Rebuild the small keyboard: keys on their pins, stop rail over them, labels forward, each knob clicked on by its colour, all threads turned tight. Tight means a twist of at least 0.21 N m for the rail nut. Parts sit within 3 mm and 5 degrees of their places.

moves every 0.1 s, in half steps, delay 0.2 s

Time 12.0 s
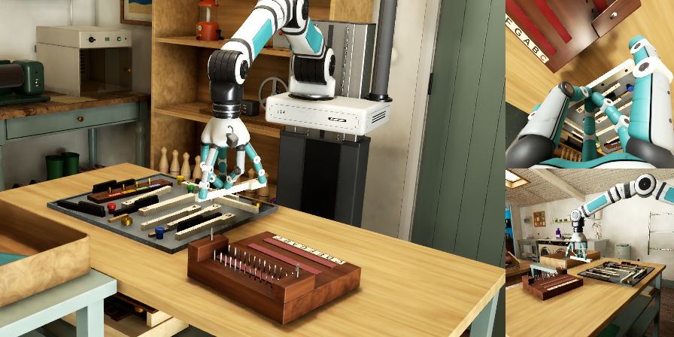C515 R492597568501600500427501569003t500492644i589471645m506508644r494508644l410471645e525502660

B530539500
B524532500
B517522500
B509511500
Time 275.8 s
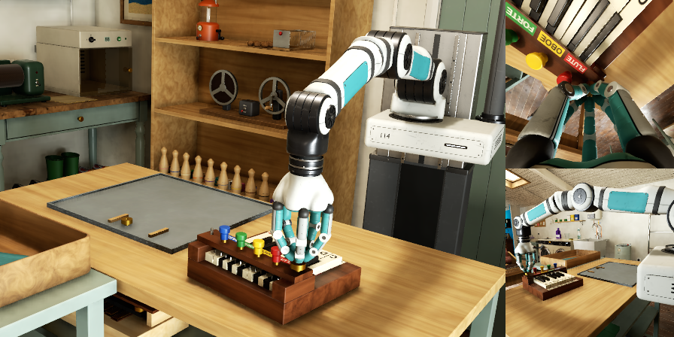C515 R526606506500600500578500437010t500487647i512496647m507510647r492510647l488496647e574523594

R500498504500396500500
R498498504499396502500
R498498504499396502500
R501498503500394500500
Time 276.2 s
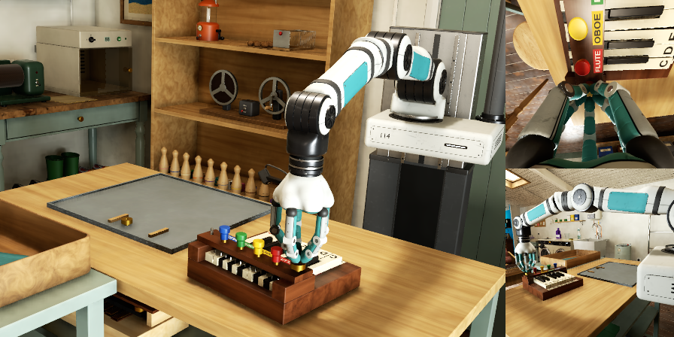C515 R526606506500600500599500511010t500487647i512496647m507510647r492510647l488496647e574524594

R501498503500394500500
R501498503500422500500
R501496503500466500500
hold
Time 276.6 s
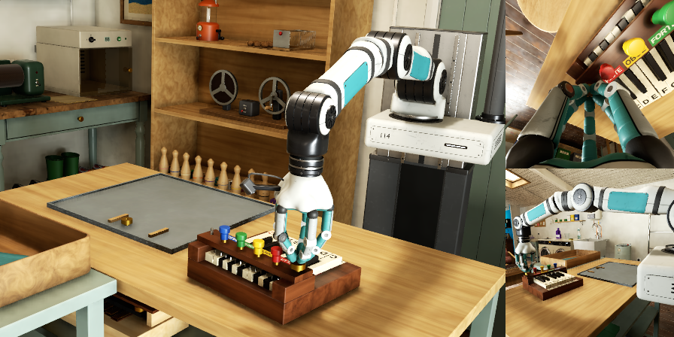C515 R526606506500600500571500571010t500487647i512496647m507510647r492510647l488496647e574524594

R500498504
hold
hold
R500508504
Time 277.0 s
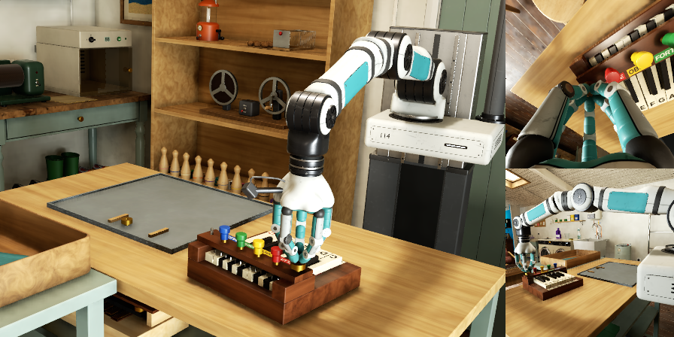C515 R526606506500600500565500576010t500487647i512496647m507510647r492510647l488496647e574523594

R500522504
R500524504498528499500
R500520504500570500500
R500520504501596498500
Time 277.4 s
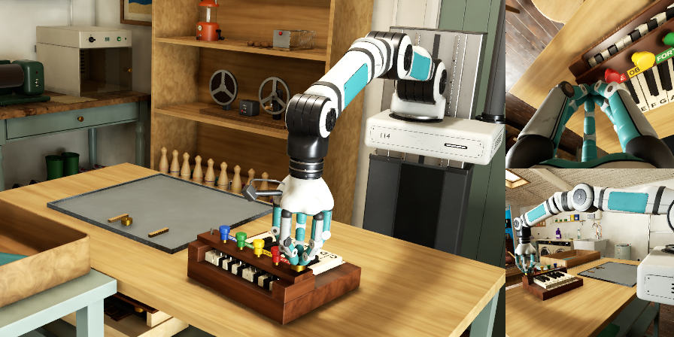C515 R526608506500600500567501574009t500488647i512496647m507510647r493510646l488496647e574524594

R501520503501606498500m500501500
R500520504501608498500
R500520504501606498500
R502518505501606498500
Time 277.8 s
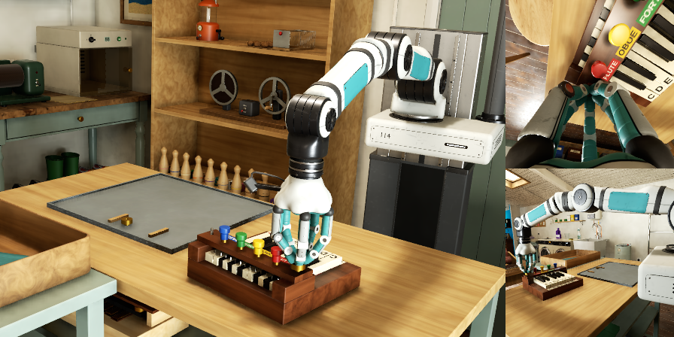C515 R526608506500600499600500502008t500488646i512496646m507510646r493510646l488497646e574525594

R502518505501606498500
R502518505501606498500i500500501m500500501
R502518505501606498500r500499501
R502518505501606498500
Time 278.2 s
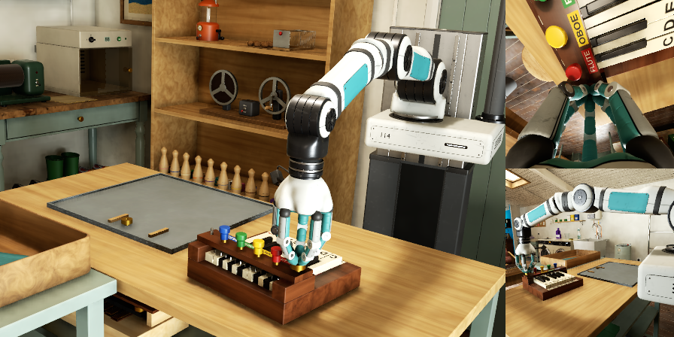C515 R526608506500600499578500438008t500488646i512496646m507510646r493510646l488497646e574525594

R500518504501608498500m500501501
R500520504501608498500
R502520505500606500500m500501500r499500500
R502520505500606500500r499501500
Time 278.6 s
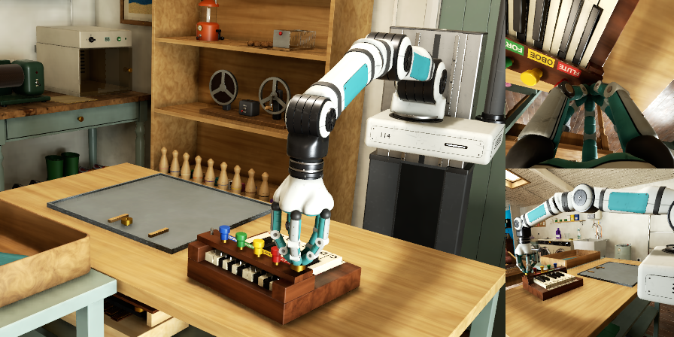C515 R526608506500600499510499400008t500488647i511496647m507509647r493509647l488496647e574525594

R502520505501606498500
R500518504501606498500
R500518504501606498500t500498501i501500501
R500518504501606498500
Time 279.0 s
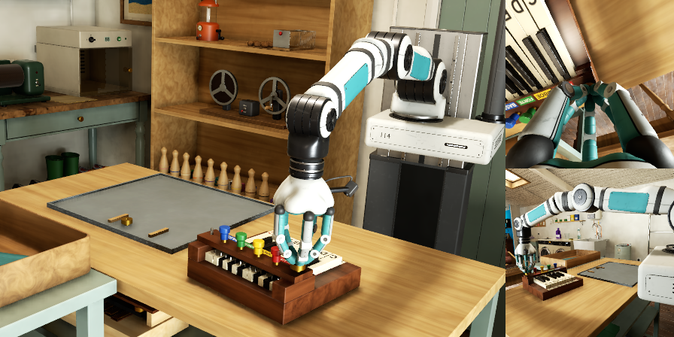C515 R526608506500600499436499423008t500488646i511496647m507510646r493510646l488496646e574525594

R502518505501608498500
R502518505500608500500
R502518505500606500500
R502518505501606498500
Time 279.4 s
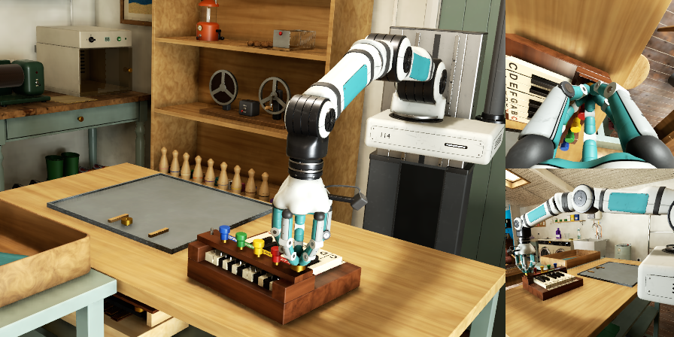C515 R526608506500600499400500503008t500488646i511496647m507510646r493510646l488496646e574525594

R502518505501606498500i502501501
R502518505501606498500t500499501
R502518505501606498500t500499500
R502518505503606499500
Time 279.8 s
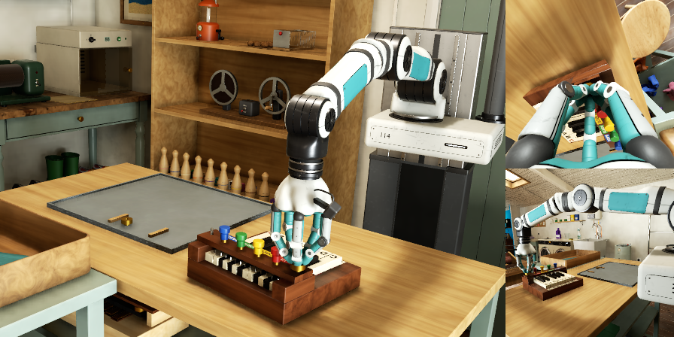C515 R526608506500600499432501573008t500488646i511496647m507510646r493510646l488497646e574524594

R502518505503608499500
R502518505501608498500r499500501
R502518505500594500500
R502518505500552500500
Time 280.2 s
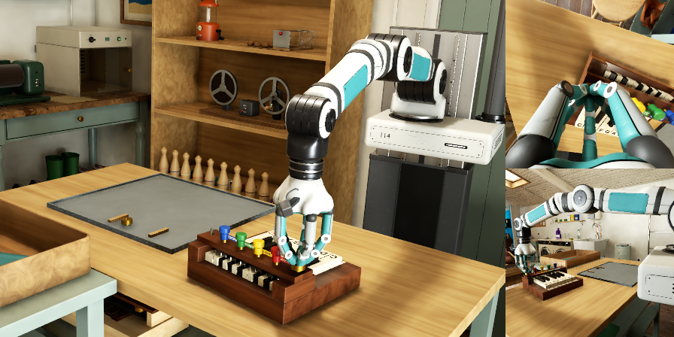C515 R526608506500600500495500600009t500487646i511496646m507510646r493510646l488497646e574525594

R502518505501516498500i503501501
R502518505501504498500t500501500
Rm500500501
hold
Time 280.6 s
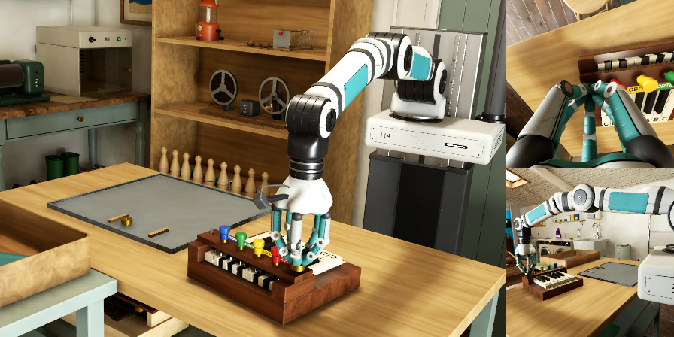C515 R526608506500600499528501596009t500487646i511496646m507510646r493510646l488496646e574525594

R502514505r498500501
R501500503
R501490503500486500500m500501501
R501488503500446500500i500501500
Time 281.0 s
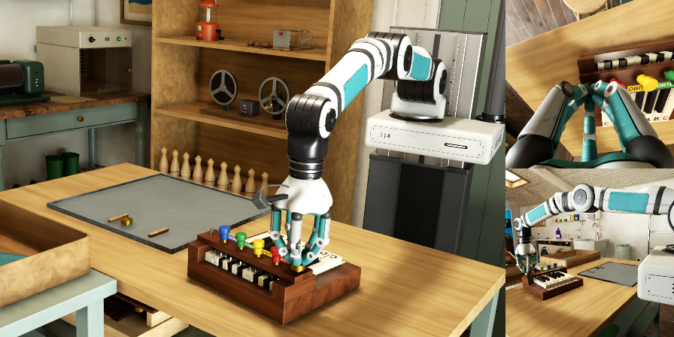C515 R526608506500600500528500596008t500488647i512496647m507509647r493510647l488496647e574525594

R500490504500412500500i498500500r501500500
R500496504500398500500i498500499m500500499r501500499
R501498503500396500500
R499498502500396500500i499500499
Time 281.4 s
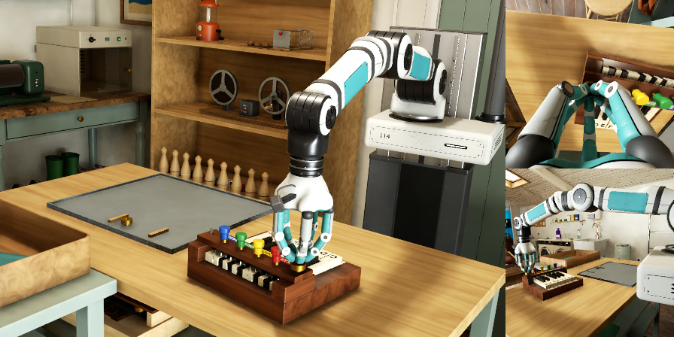C515 R526606506500600500472500596010t500488647i513496647m507510647r492510647l488496647e574523594

R498498504500394500500
R500498504500394500500m500499500
R501498503500396500500
R501498503500396500500
